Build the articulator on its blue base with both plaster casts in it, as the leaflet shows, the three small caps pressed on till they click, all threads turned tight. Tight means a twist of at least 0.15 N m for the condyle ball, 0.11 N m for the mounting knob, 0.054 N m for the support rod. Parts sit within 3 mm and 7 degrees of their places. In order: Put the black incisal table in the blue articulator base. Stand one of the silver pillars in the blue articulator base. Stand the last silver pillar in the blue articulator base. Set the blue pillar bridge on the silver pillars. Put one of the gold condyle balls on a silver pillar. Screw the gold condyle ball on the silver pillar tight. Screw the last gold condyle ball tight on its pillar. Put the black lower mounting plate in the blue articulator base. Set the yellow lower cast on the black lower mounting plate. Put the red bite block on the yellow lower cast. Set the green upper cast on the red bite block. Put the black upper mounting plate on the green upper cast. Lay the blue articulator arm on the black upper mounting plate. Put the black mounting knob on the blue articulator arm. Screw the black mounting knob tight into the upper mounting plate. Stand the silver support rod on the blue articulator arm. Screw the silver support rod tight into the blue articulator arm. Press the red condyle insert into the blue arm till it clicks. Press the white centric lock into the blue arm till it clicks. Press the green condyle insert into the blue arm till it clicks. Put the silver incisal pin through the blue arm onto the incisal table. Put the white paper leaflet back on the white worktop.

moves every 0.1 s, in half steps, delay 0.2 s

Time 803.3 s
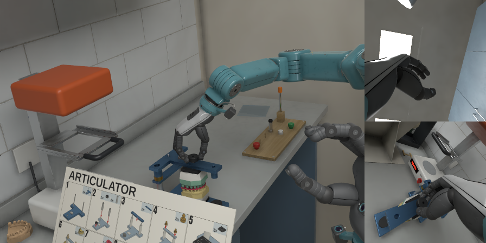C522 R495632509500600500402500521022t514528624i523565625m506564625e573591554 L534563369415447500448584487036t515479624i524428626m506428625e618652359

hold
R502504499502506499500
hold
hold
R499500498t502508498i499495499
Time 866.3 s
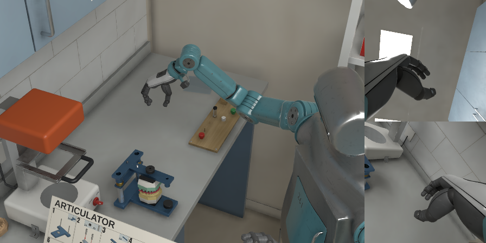C538 R483770626496600503405496531041t515519625i524575625m507574625e564767606 L530716417416447490450584481036t515479624i524428626m506428625e615805417

R602512599498560496500
R603510587498556496500
R602508576498552496500e539508504
R596506566501548497500e538504507
R588504552501542497500e531504503
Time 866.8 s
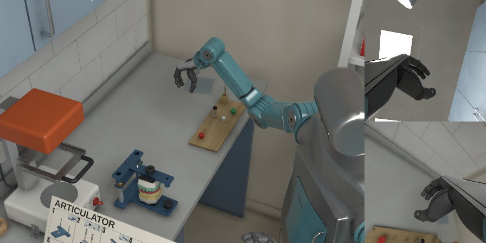C538 R510774654498600499436499577041t515519625i524575625m507574625e575772607 L530716417416447490450584481036t515479624i524428626m506428625e614805417

R575502541501536497500e526504502
R563500531501528497500e522502502
R548500524501520497500e517502502
R531500515502514499500
R517500506502508499500
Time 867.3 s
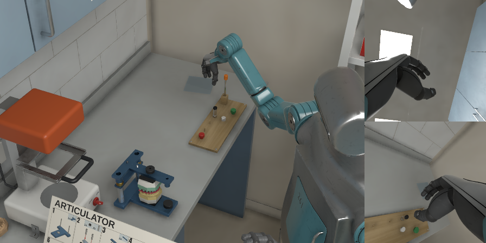C538 R531775667500600500466500594041t515519625i524575625m507574625e582773608 L530716417416447490450584481036t515479624i524428626m506428625e614805417

hold
R500500500
hold
hold
R500524500t500504500i500497500m500497500
R500550500t500505500i500496500m500495500
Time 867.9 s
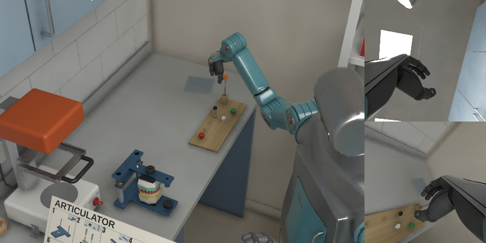C538 R534775668500600500471500596041t515519625i524575625m507574625e582773608 L530716417416447490450584481036t515479624i524428626m506428625e614805417

R500572500t500505500i500496500
R500582500i500496500m500497500
R500584500t500503499i500499500m500499500
R500578500t501511497i500496499m500495498
R500562500t500501500i500501500m500499500
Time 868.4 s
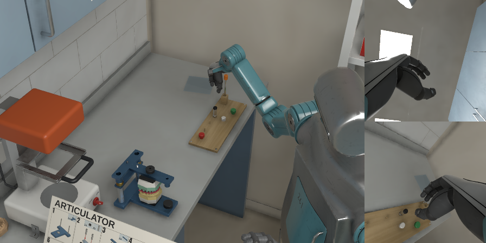C538 R534791668500600500471500596030t515524625i524570625m507569625e585782601 L530716417416447490450584481036t515479624i524428626m506428625e614805417

R500544500t501506499i500497500m500497500
R500522500t500495501i500500501m500502501
R500506500
hold
hold
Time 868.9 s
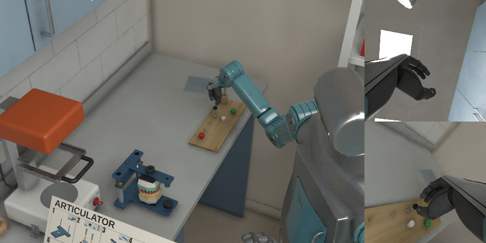C538 R534803668500600500471500596024t516529624i524568625m507567625e587786598 L530716417416447490450584481036t515479624i524428626m506428625e614805417

R502518499
R504538498498502501500e510508490
R503556496
R502564499500500500500
R500558500
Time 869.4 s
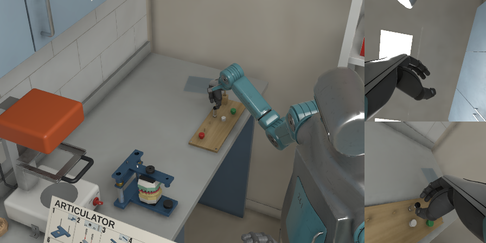C538 R534808668500600500471500596028t515526624i524568625m507568625e588787595 L530716417416447490450584481036t515479624i524428626m506428625e615805417

R499542498
R499522498
R500508500
hold
hold
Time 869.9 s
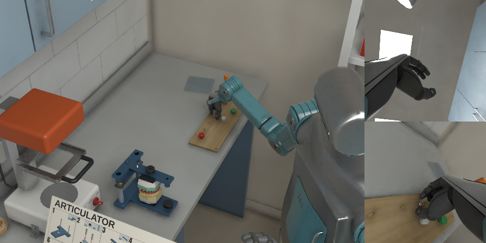C538 R534820668500600500471500596028t515526624i524568625m507568625e589790592 L530716417416447490450584481036t515479624i524428626m506428625e615805417

Rt500502500i500497500m500498500
R503498501t500507500i500491500m500492500
Rt500511500i500489500m500489500
Rt500504499i500498499m500498499
Rt501509497i499496498m500498498
Rt501513495i498494497m499497497
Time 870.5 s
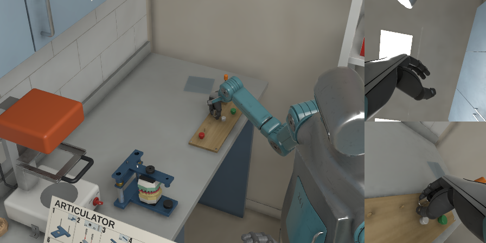C538 R535820668500600500471500596012t515533624i524561626m507560625e589790593 L530716417416447490450584481036t515479624i524428626m506428625e615805417

Rt501509497i499495498m499497499
Rt501502500i500496499m500500501
Rt501503500i499494499m500500501
R500496500t501506499i499493498m500499500
R500480500t501505499i499495499
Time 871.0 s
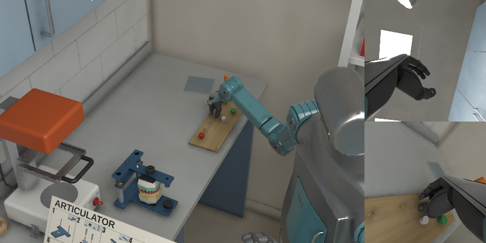C538 R535820668500600500471500596010t515536623i524562625m506559624e589790592 L530716417416447490450584481036t515479624i524428626m506428625e615805417

R500458500500496500500t501504499m501500500
R500440500500482500500t502506498i499495498m500499499
R498430501500468500500t502508497i499494497
R501428502499464498500i499494498
R500426500500464500500t502509497i499492498m500497499
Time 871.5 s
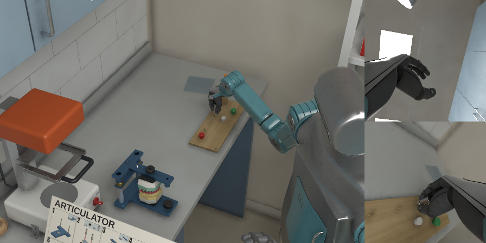C538 R535810668500600500463500593009t515536623i524561625m506559623e591786597 L530716417416447490450584481036t515479624i524428626m506428625e615805417

R500426500500462500500m500497500
R500426500500462500500
R500428500498464501500
R499430498498464501500
R494432489500464500500
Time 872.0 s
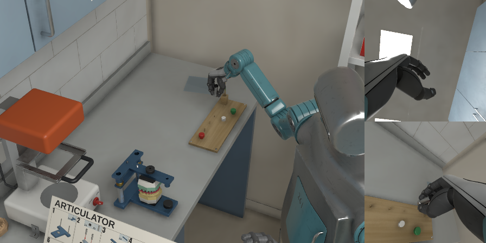C538 R535790668500600500433500574007t515537623i524561625m506557624e592777605 L530716417416447490450584481036t515479624i524428626m506428625e615805417

R486438475500464500500t502510497i498491497m500498499
R477458458500462500500t502509497
R470476446500462500500t502510497
R468490438500464500500
R467498436497464499500t503512497i498489497m500497499
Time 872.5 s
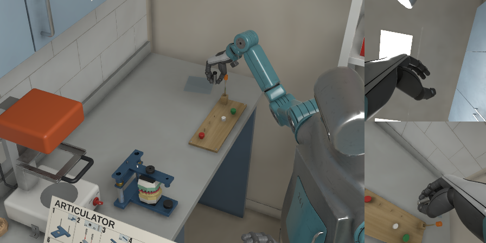C538 R531775661500600500412500547007t515537623i524561625m506557623e590771610 L530716417416447490450584481036t515479624i524428626m506428625e615805417

R467500436497464499500t503514495i498488496
R465500437498464501500t503515495m500496498e497502499
R467500436498462501500t503516494i497487495m500496498e509494504
R467500436498462501500e508488507
R467500436500462500500
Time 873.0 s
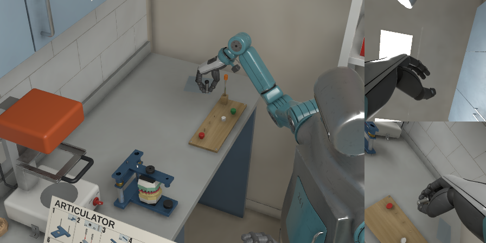C538 R522774643500600500401500514006t515537623i525560626m506555623e589771610 L530716417416447490450584481036t515479624i524428626m506428625e614805417

R467500436500464500500
R465500437498464501500
R465500437498464501500t503512496i498488496m500499500
R467500436498462501500t503510497i498489496
R467500436498462501500t503512496i498488496
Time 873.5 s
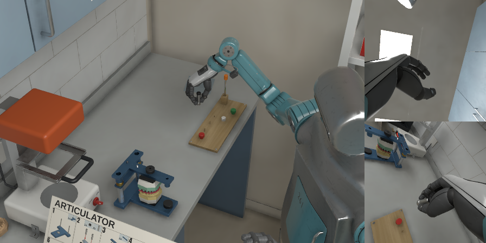C538 R514774626500600500402500479005t515538623i524560625m506555623e586769610 L530716417416447490450584481036t515479624i524428626m506428625e615805417

R467500436498464501500t504514495i498487495m500498499
R467498436500464500500t504515494
R467498436500464500500t504516494i497486495m500497499
R465500437498462501500
R465500437498462501500
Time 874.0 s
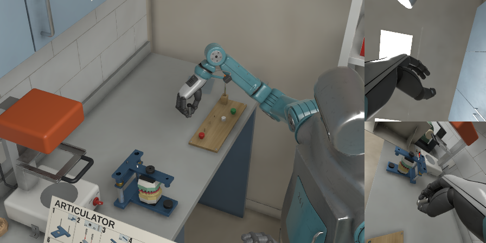C538 R505774608500600500415501447004t515538623i525560625m506555623e580765612 L530716417416447490450584481036t515479624i524428626m506428625e615805417

R465500437498464501500
R467500436498464501500
R466500434498462501500
R464498435498464501500
R465498437498464501500
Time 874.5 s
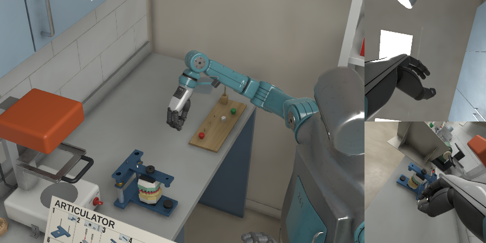C538 R496774590501600500439500421004t515538623i525560626m506555623e570756614 L530716417416447490450584481036t515479624i524428626m506428625e615805417

R468500438499464503500
R468500442499466503500
R479500461498478501500
hold
Rt505513496m500499500
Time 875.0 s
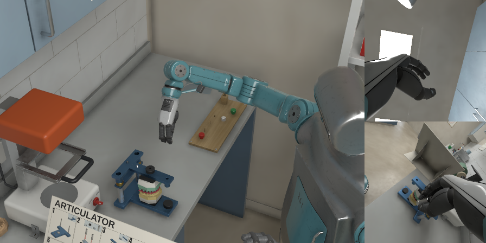C538 R488774574500600500468500405004t515538623i525560626m506555623e556753609 L530716417416447490450584481036t515479624i524428626m506428625e615805417

R501498502t505510497i497488496m500500501
R497498495500498500500
R485500472500486500500
R472502449500472500500m500501500
R467500436500464500500
